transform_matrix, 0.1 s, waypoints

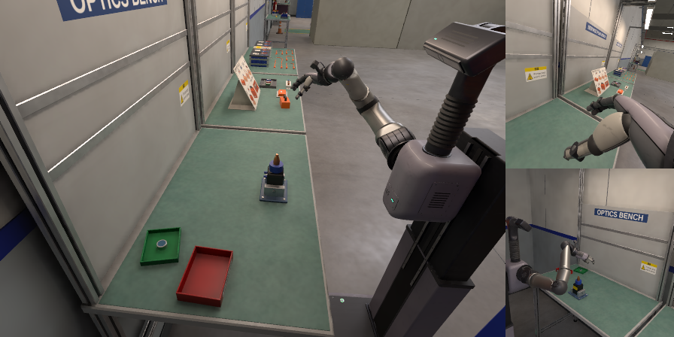R 405 -380 370, 64 -1 -77, 12 -99 11, 68, tips 13 0 106, 20 79 106, 5 82 106, -9 34 55. Base. Camera 525 667 710, 3 -83 -56, -100 -5 3
matrix: 0.758 0.120 0.641 0.405 0.163 -0.987 -0.008 -0.380 0.632 0.111 -0.767 0.370; gripper: 0.068; thumb: 0.013 0.000 0.106; index: 0.020 0.079 0.106; middle: 0.005 0.082 0.106; ring: -0.009 0.034 0.055
base: 0.000 0.000 0.000

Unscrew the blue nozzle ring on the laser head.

matrix: 0.831 -0.033 0.556 0.416 -0.017 -0.999 -0.034 -0.359 0.556 0.019 -0.831 0.350; gripper: 0.052; thumb: 0.013 0.007 0.106; index: 0.020 0.076 0.106; middle: 0.005 0.077 0.106; ring: -0.009 0.034 0.054
base: 0.001 0.000 0.000
